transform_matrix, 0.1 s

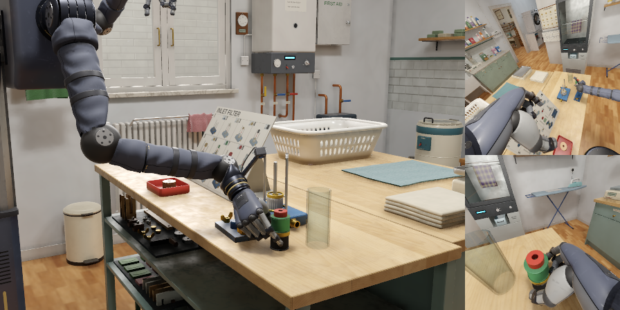R 401 -631 31, 50 -44 -74, -66 -75 0, 40, tips 15 9 124, 15 84 125, 7 44 74, -10 41 66, -21 39 60. L 424 -7 592, -26 -23 -94, -67 75 0, 47, tips 15 -4 125, 15 -89 126, 6 -43 74, -10 -40 66, -21 -39 59. Camera -324 -1482 436, 56 81 -19, 82 -57 0
right matrix: 0.560 -0.659 0.502 0.401 -0.489 -0.752 -0.443 -0.631 0.669 0.002 -0.743 0.031; gripper: 0.040; thumb: 0.015 0.009 0.124; index: 0.015 0.084 0.125; middle: 0.007 0.044 0.074; ring: -0.010 0.041 0.066; little: -0.021 0.039 0.060
left matrix: -0.700 -0.666 -0.258 0.424 -0.624 0.746 -0.231 -0.007 0.347 -0.001 -0.938 0.592; gripper: 0.047; thumb: 0.015 -0.004 0.125; index: 0.015 -0.089 0.126; middle: 0.006 -0.043 0.074; ring: -0.010 -0.040 0.066; little: -0.021 -0.039 0.059

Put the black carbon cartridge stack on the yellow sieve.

right matrix: 0.560 -0.659 0.502 0.400 -0.489 -0.752 -0.443 -0.631 0.669 0.002 -0.743 0.032; gripper: 0.022; thumb: 0.015 0.021 0.124; index: 0.015 0.071 0.125; middle: 0.007 0.043 0.073; ring: -0.010 0.041 0.065; little: -0.021 0.039 0.059
left matrix: -0.699 -0.666 -0.258 0.424 -0.625 0.746 -0.232 -0.007 0.347 -0.001 -0.938 0.592; index: 0.015 -0.088 0.126; ring: -0.010 -0.041 0.066; little: -0.021 -0.040 0.059
